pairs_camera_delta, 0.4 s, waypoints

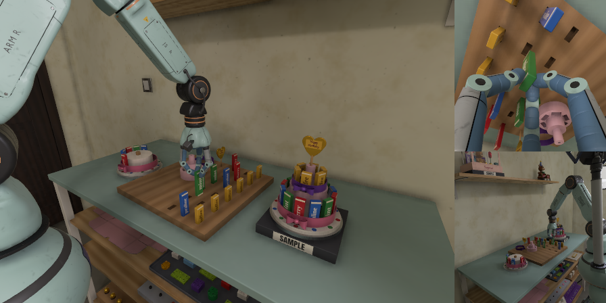R -93 65 708, 0 94 34, -81 -20 55, 6, tips 0 -15 146, 6 7 143, -6 7 143. Base. Camera 1286, 0 -94 -34

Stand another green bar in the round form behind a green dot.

position x=-59 y=-73 z=+22 rotation rx=+0.2 ry=+17.6 rz=+6.6 grip=-3 thumb thumb_x=+0 thumb_y=+21 thumb_z=-12 index index_x=-11 index_y=-16 index_z=-10 middle middle_x=+13 middle_y=-17 middle_z=-12
